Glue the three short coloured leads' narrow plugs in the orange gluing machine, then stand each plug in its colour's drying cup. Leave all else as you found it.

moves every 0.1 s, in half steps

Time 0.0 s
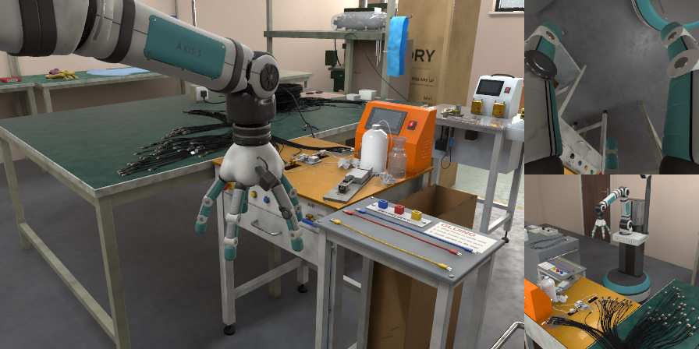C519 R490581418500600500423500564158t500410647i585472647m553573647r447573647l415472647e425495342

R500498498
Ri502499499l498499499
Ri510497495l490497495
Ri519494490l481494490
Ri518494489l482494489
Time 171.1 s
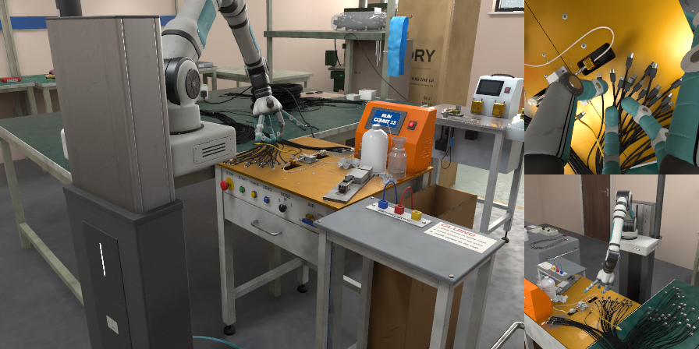C519 R506598631526594477435534568026t500479646i613463629m512517646r488517646l387463629e463475570

R557512548485510475500
R551516543486508479500
R544518538488504483500
R538522532491502487500
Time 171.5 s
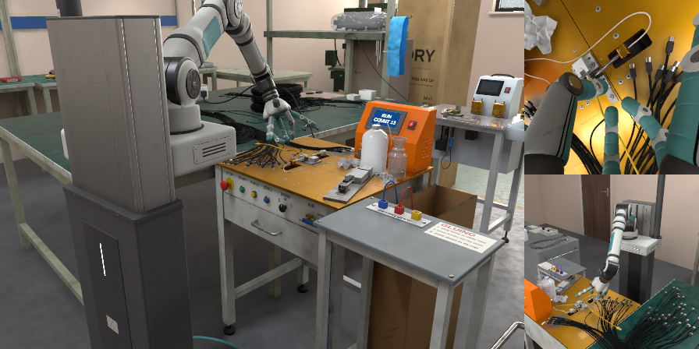C519 R517601641538586466445551566026t500479646i613463629m512517646r488517646l387463629e466492581

R533524527491500491500
R529522523493500493500
R524516518495500494500
R517510512498500496500
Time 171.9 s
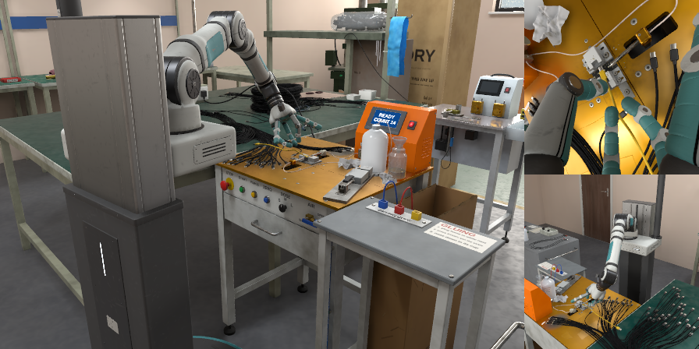C519 R523606646542582460449557564026t500479646i613463629m512517646r488517646l387463629e468506586

R511506507498498496500
R504502502
hold
hold
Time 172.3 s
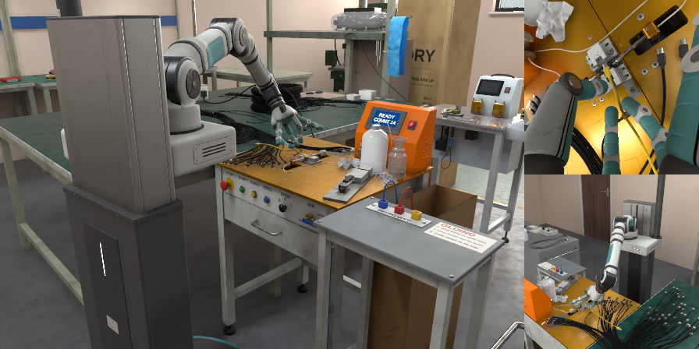C519 R525607648544580460449559563026t500479646i613463629m512517646r488517646l387463629e469509587

R496490500500494502500
R491478507500488504500
R483462514501478506500
R476452519499468510500
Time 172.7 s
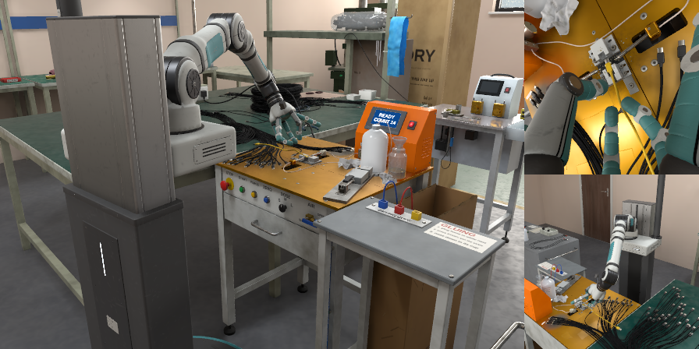C519 R523603649545582464442558558026t500479646i613463629m512517646r488517646l387463629e467505586

R471448527499458512500
R469452531499450514500
R469462533499448514500
R471474533497448514500
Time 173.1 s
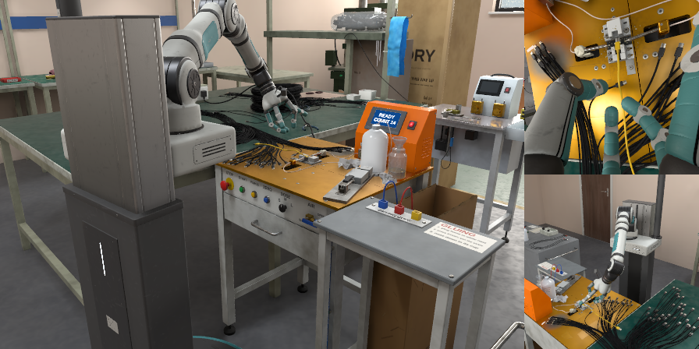C519 R517594657547586479421551533026t500479646i613463629m512517646r488517646l387463629e463493582

R473484533497448514500
R476486535499448514500
R476488535500448516500
R474490535500448516500
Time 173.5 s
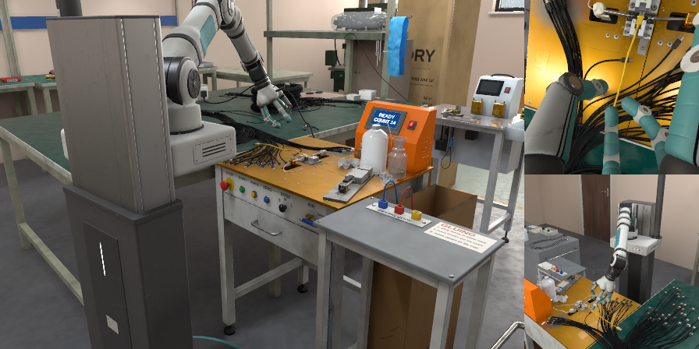C519 R511591665542590495409542498026t500479646i613463629m512517646r488517646l387463629e461488580

R474494537500448516500
R472496541499448514500
R470502543499446514500
R469508546499448514500
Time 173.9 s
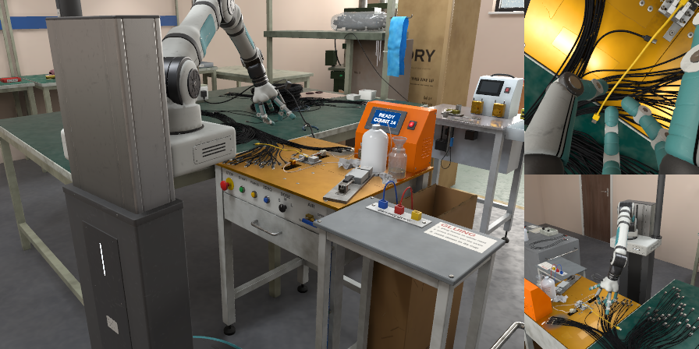C519 R504591675532595509413532463026t500479646i613463629m512517646r488517646l387463629e461488580

R472508543499454514500
R478508537499460512500
R485504526501470508500
R490502515501482506500
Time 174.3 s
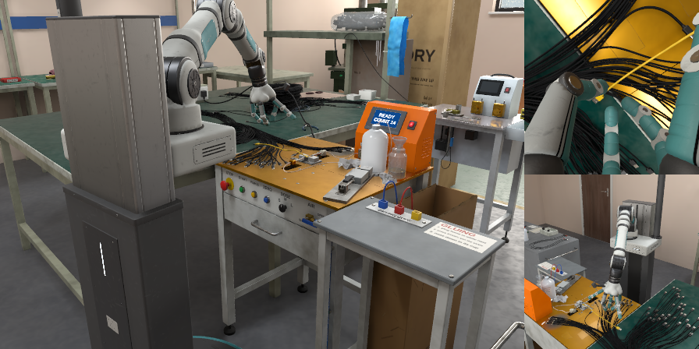C519 R499594683520597515425525438026t500479646i613463629m512517646r488517646l387463629e462493583

R495498507500492504500
hold
hold
R500498496
R502498496t500501500m499499500r501499500
